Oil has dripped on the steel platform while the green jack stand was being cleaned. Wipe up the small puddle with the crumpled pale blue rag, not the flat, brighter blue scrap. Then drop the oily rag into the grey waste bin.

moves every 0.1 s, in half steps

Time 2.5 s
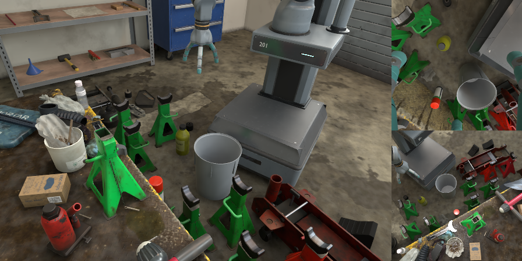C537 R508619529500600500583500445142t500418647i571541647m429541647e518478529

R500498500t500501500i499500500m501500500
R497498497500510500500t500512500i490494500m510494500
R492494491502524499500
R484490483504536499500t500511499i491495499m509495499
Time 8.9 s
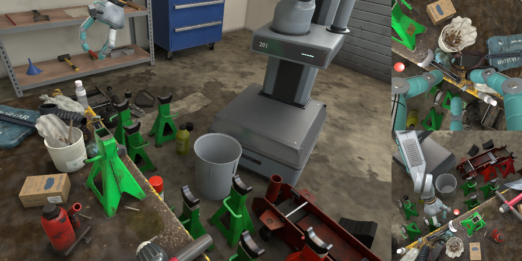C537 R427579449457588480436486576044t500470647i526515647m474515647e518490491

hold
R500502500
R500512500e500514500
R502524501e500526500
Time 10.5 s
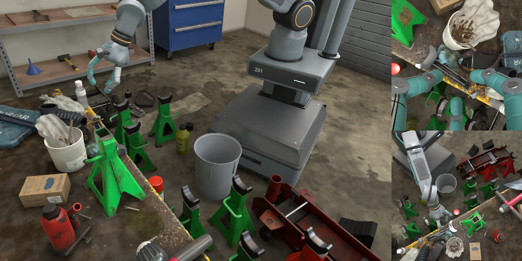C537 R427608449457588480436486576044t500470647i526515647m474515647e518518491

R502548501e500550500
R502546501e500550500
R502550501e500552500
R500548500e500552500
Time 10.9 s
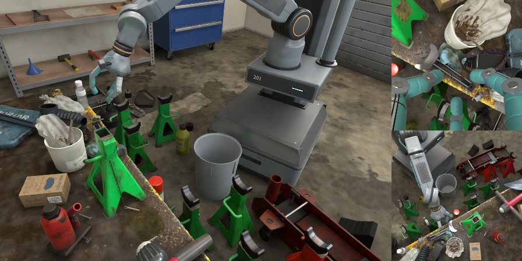C537 R427617449457588480436486576044t500470647i526515647m474515647e518526491

R500548500e500552500
R500548500e500552500
R502550501e500552500
R502552501e500554500
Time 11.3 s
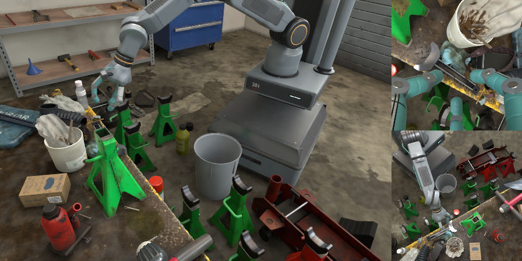C537 R427626449457588480436486576044t500470647i526515647m474515647e518535491

R502552501e500556500
R500554500e500558500
R500554500e500558500
R500554500e500556500
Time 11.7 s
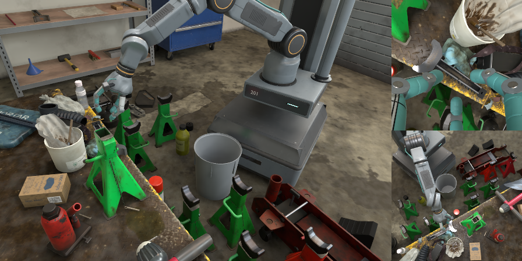C537 R427635449457588480436486576044t500470647i526515647m474515647e518544491

R500550500e500554500
R500542500e502548501
R500530500e504538501
R501516502e502524501
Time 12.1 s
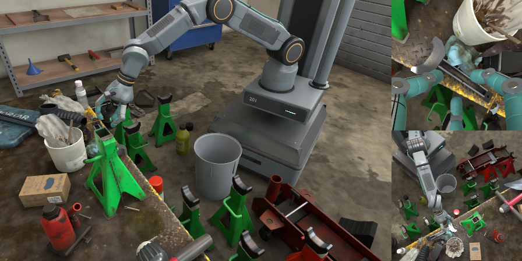C537 R427642448457588480436486576044t500470647i526515647m474515647e518552491

hold
hold
R500500500
hold
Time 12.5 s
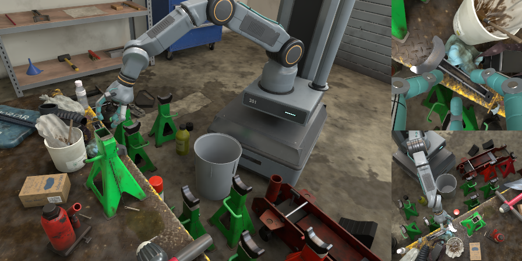C537 R427642449457588480436486576044t500470647i526515647m474515647e519554491

hold
R493508496502494501500
R484518491504488501500
R469534485506480502500
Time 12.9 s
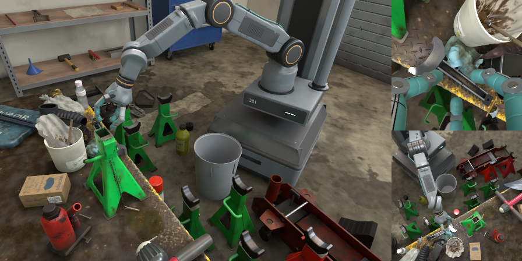C537 R426644448458588480433485573044t500470647i526515647m474515647e518556491

R458546479505476504500
R456550479505476504500
R463550483503480503500
R473544486503486503500
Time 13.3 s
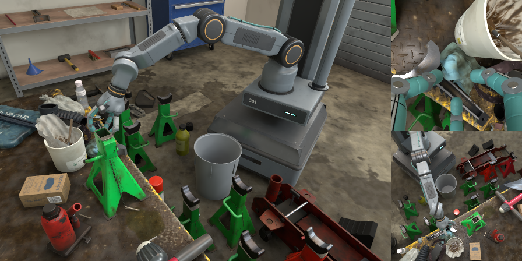C537 R419652444460589477425482563044t500470647i526515647m474515647e512569489

R478540489501490502500
R483536489
R486536492
R488536492
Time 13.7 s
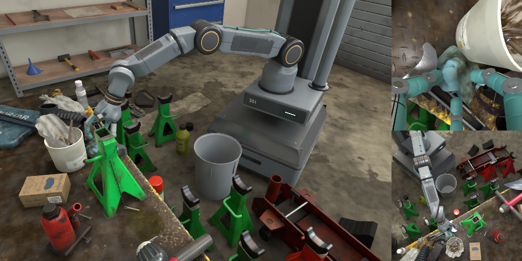C537 R416659443460588476423481561044t500470647i526515647m474515647e510578489

R490532493
hold
R499510498t500505500i495498500m505498500
R500504500
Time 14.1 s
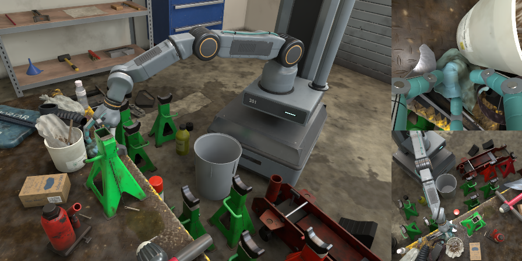C537 R415663442460588476423481561039t500473647i524514647m476514647e509583488

R500504500t500505500i495498500m505498500
R500502500t500505500i495497500m505497500
Rt500505500i496497500m504497500
R500502500t500505500i496497500m505497500
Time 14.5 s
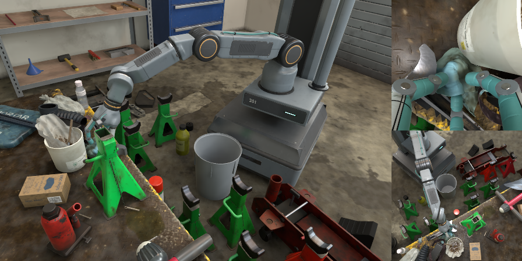C537 R415663442460588476423481561027t500479647i519511647m481511647e508584488

R500502500t500505500i495497500m505497500
R500504500t500505500i495497500m505497500
R500504500t500505500i495497500m505497500
R502504501t500505500i495497500m505497500
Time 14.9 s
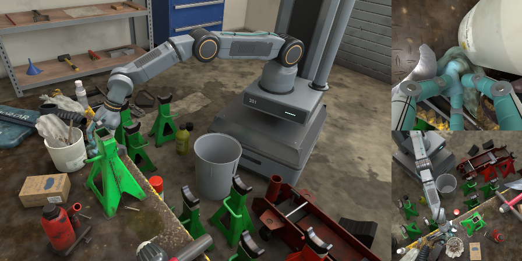C537 R415665442460588476423481561014t500485647i513508647m487508647e508585488

R502504501t500505500i495497500m505497500
R500504500t500505500i495497500m505497500
Rt500505500i495497500m505497500
R499502502t500505500i495497500m505497500
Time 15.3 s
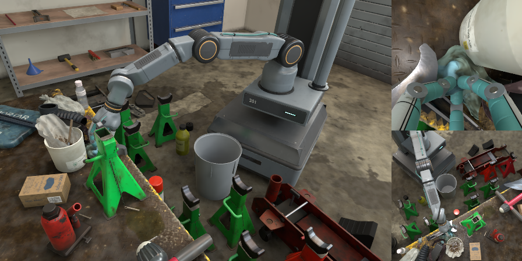C537 R415666442460588476423481561003t500491647i508504647m492505648e508586488

R499502502t500505500i494497499m506497499
Rt500506500i493497499m507496499
R502504501t500507499i492496498m504498498
Rt500505498i493497497m507496497
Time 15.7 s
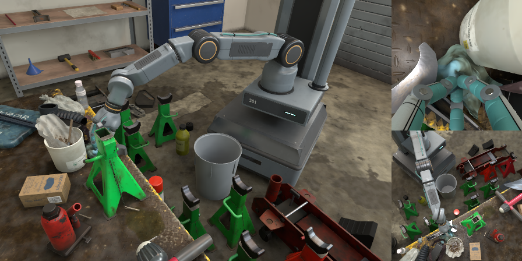C537 R415666442459588476423481561001t500493649i508504650m492505649e508586488

Rt500509495i488493493m512493493
Rt500512494i484491491m516490491
Rt500513494i483491490m517489490
R500500500t500513493i482492489m518488489
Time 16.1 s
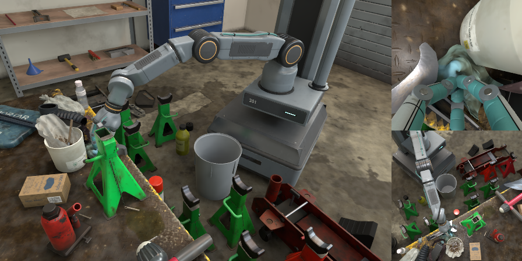C537 R415666442459588476423481561000t500494648i507502649m492506649e508586488

Rt500514492i481491488m520487487
Rt500515492i480491487
hold
hold
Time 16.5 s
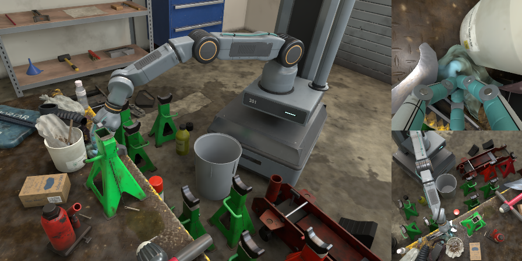C537 R415666442460588476423481561000t500494648i507502649m493506649e508586488

R504488501t500519488i475487482m526484481
R505474504t500521487i473487480m527483479
R507454504t500519489i476488483m525484482
R508442507t500513493i482492489m518488489
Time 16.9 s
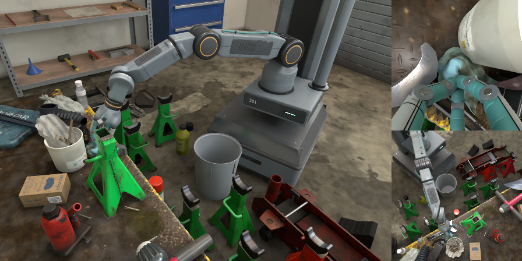C537 R416662442459588476423481561000t500494648i507502649m493506649e509583488

R512436508t500512494i484493491m516489490
R514434508
R518430509
R520424510
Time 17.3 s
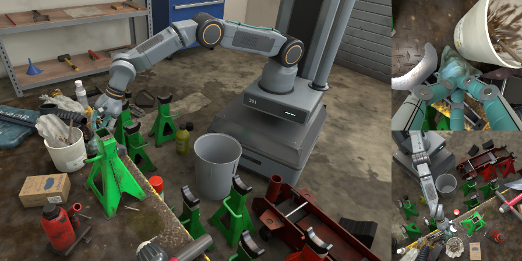C537 R418651444459588476423481561000t500494648i507502649m492506649e511572489

R526416512
R530414513
R528426512
R521444508
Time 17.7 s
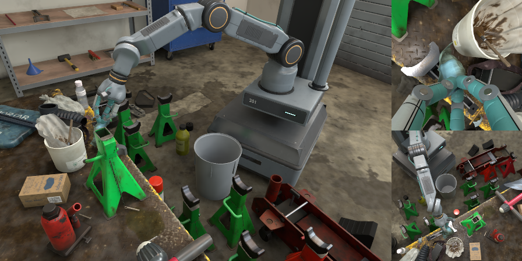C537 R422638446459588476423481561000t500494648i507502649m492506649e515560491

R513466506
hold
hold
hold
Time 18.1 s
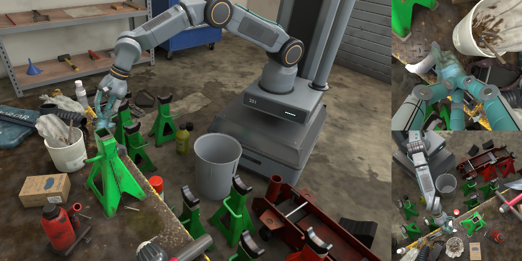C537 R423636446460588476423481561000t500494648i507502649m492506649e517556492

hold
R511498491500498500500
R525498478500496500500
R549498460500494500500
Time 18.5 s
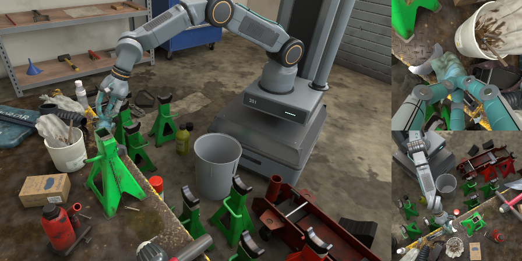C537 R425636444460588476422481560000t500494648i507502649m492506649e518555491

R568498445500492500500
R585498431500488500500
R595496424500488500500
R601498419498486501500
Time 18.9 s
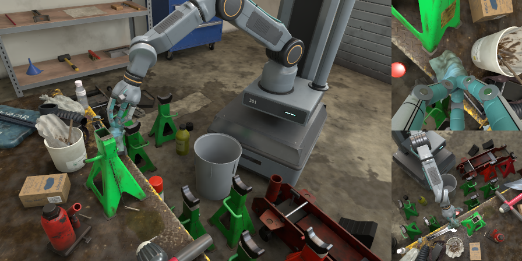C537 R439636433461588473419481555000t500494648i507502649m492506649e524549487

R603498418498486501500
R603498418498486501500
R604496416500484500500
R602498415500482500500
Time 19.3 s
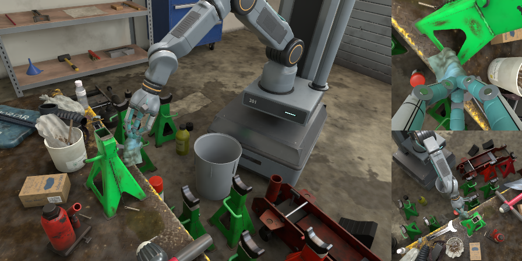C537 R456635419463588469414480548000t500494648i507502649m492506649e533543481

R601498413499480502500
R601498413499478502500
R599498412501476502500
R597496412501474502500
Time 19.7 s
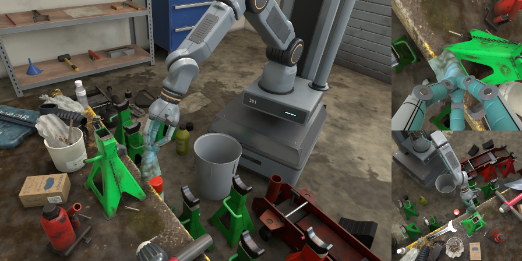C537 R473635404466587465409479537000t500494648i507502649m492506649e541540474

R597498412503472505500
R592498414501470504500
R584498420501472504500
R564498438501476504500
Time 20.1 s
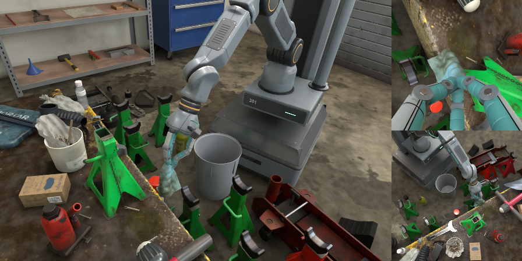C537 R488635390469587461405476522000t500494648i507502649m492506649e548540468

R547498453501482502500
R526498474
hold
hold
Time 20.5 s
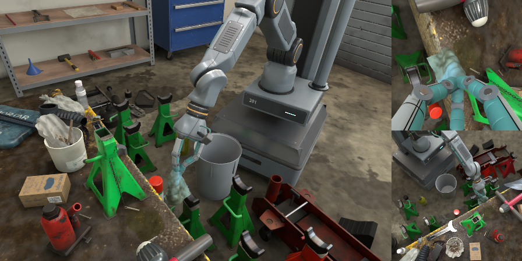C537 R493636385471587460404475516000t500494648i507502649m492506649e551541465

hold
hold
hold
hold
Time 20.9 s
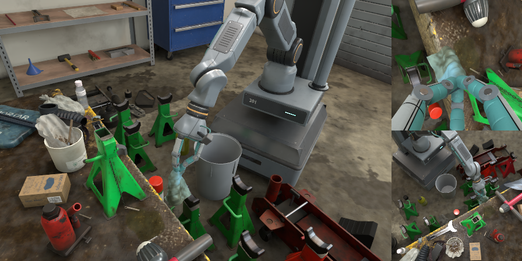C537 R493636385471587460404475516000t500494648i507502649m492506649e551541465

hold
hold
hold
R487500496498504501500
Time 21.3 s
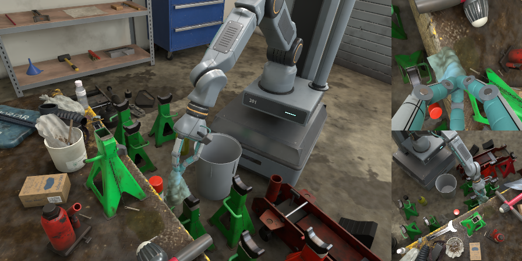C537 R492636385471587460404475516000t500494648i507502649m492506649e551541465

R470504487493512502500
R447508476488522505500
R427514464483530508500
R412516458479536508500
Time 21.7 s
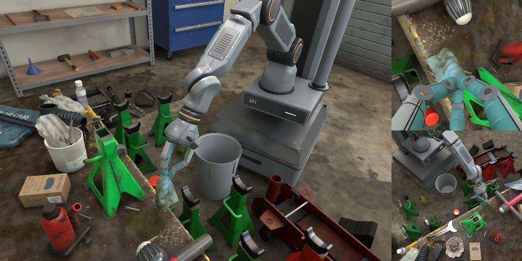C537 R483637381464583458408474529000t500494648i507502649m492506649e548545463

R403518453477540508500t500513493i483492489m518489489
R400516450474540509500t500514492i481491488m520487487
R400518450474540509500t500516491i479490486m522486485
R410522451476538510500t500518489i477489483m524485483
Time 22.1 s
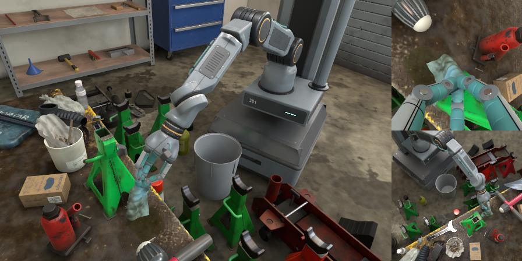C537 R467640373451576457418476552000t500494648i507502649m493506649e542559457

R427530451479534508500t500519488i475487482m526484481
R463542456486524506500t500521487i473486480m528483479
R498554458
R524562461
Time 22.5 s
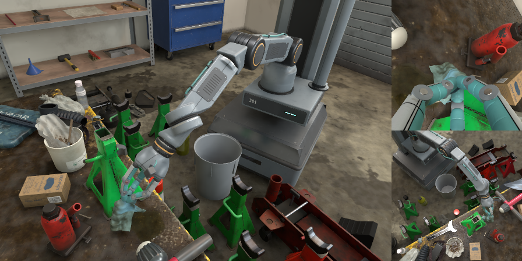C537 R461648365443571459426479564000t500494648i507502649m493506649e540576452

R534568464497500503500t500516491i479490486m522486485
R535568465t500511494i485493491m516489490
R537568465
R537568465499500502500
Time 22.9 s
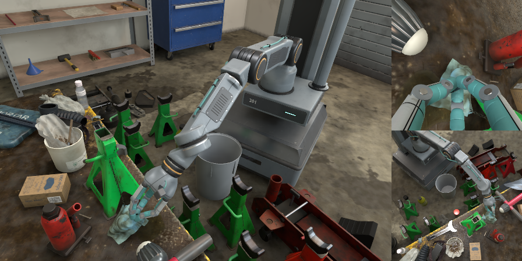C537 R466660359443570458427478564000t500494648i507502649m492505649e543585447

R537568467t500512494
R532558470
R523546478
R518526489
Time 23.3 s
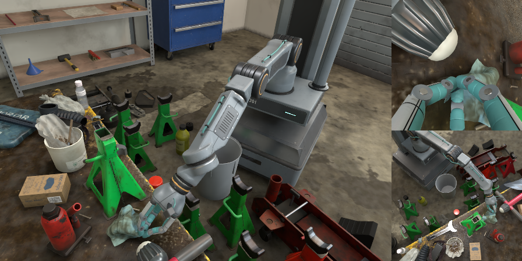C537 R472669355442570458427478564000t500494648i507502649m492505649e546596444

R515512500
R515500513501500496500
R518496522504500495500
R522496532507500492500
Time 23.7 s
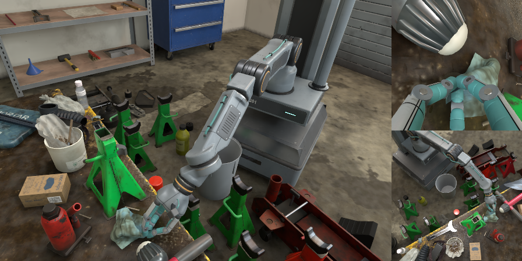C537 R474670357443571459426478564000t500494648i507502649m492505649e546594444

R522496538507500490500
R521496544507500490500
R518496545507500490500
R516496544507500490500
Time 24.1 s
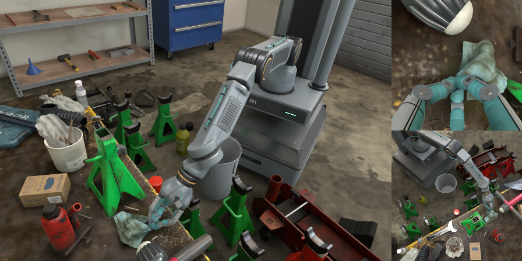C537 R478670363447576462425480563000t500494648i507502649m492505649e546584445

R511496541507500492500
R507496531504500493500
R504498522
R502498509
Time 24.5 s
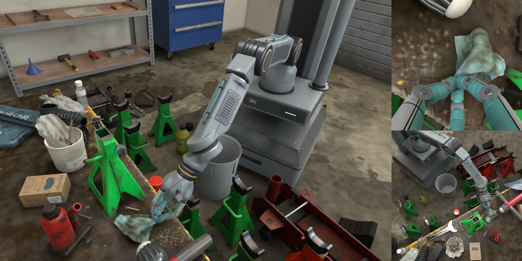C537 R479670368450579464424481563000t500494648i507502649m492505649e546579447

R501498496500502500500
R499498483499500504500
R495498474496500505500
R492498464494500507500
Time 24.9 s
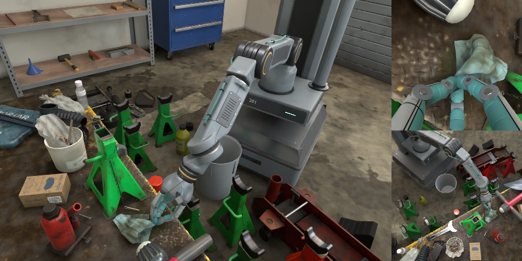C537 R478670366449578463425480563000t500494648i507502649m492505649e546580446

R487498459493500508500
R483498458493500510500
R477498458492500512500
R476498462493500510500
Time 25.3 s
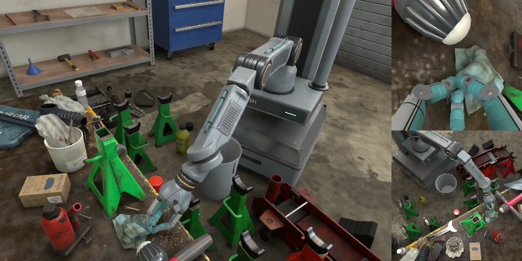C537 R475670358445573460426479564000t500494648i507502649m492505649e547589444

R476498468493500508500
R482498476494500507500
R487498486
hold
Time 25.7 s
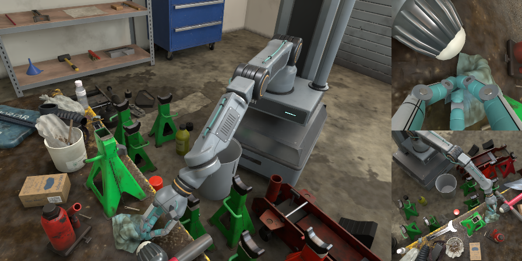C537 R473670354442570458427478564000t500494648i507502649m492505649e546597444

R501496502500500500500
R509496513501500498500
R517496522504500495500
R522496532505500491500
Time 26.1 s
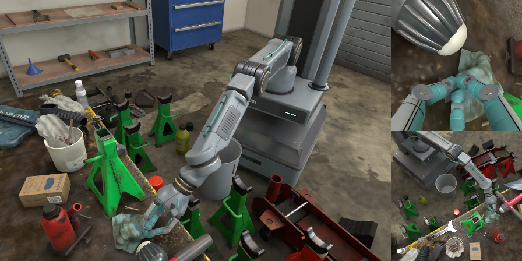C537 R474670356443572459426478564000t500494648i507502649m492505649e546594444

R524496538507500490500
R522496544507500490500
R520496545507500490500
R516496544507500492500
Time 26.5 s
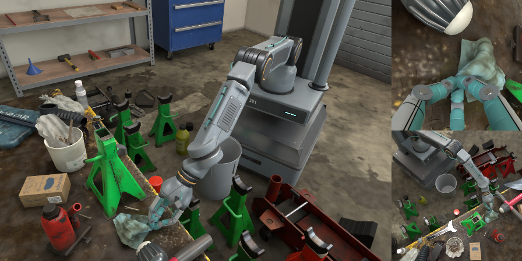C537 R478670363448576462425480563000t500494648i507502649m492505649e546584445

R511496541507500492500
R507498531
R504498522504500495500
R502498509
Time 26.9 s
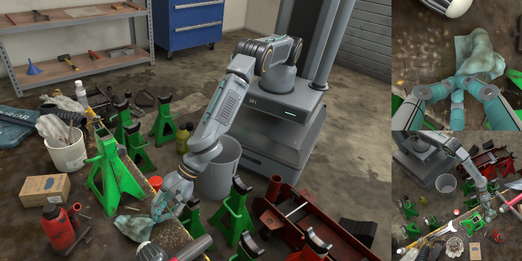C537 R479670368450579464424481563000t500494648i507502649m492505649e546579447

R501498496500500500500
R498498485497500503500
R495498474496500505500
R492498464494500507500
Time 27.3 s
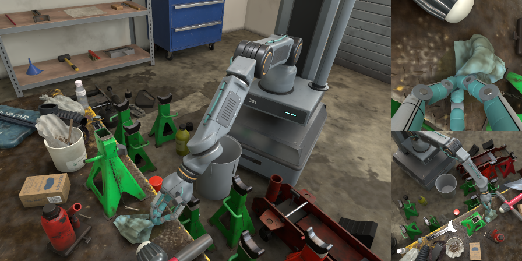C537 R478670366449578463425480563000t500494648i507502649m492505649e546580446

R487498459493500508500
R483498458493500510500
R477498458492500512500
R476498462493500510500
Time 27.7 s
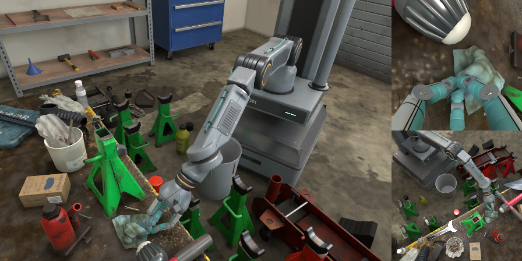C537 R475670358445573460426479564000t500494648i507502649m492505649e546589444

R477498466493500508500
R482498476494500507500
R486498483
R492496491497500503500
